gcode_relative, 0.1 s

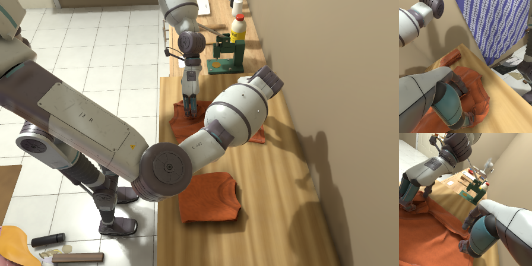R 659 28 84, 0 1 -100, -1 100 1, 30, tips 21 33 153, 30 83 154, 5 83 154. L 453 89 23, 0 -7 -100, 0 100 -7, 56, tips 21 -21 152, 30 -97 154, 6 -98 154. Base. Camera 438 -731 922, 4 60 -80, 100 -7 0

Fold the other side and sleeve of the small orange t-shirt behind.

T2 G91 G1 X0.0 Y0.0 Z0.0 A0.0 B0.0 C0.0 S50.1
T2 M100 (thumb) 0.4 -8.6 -0.4
T2 M100 (index) -0.1 4.8 0.0
T2 M100 (middle) 0.1 3.2 -0.1
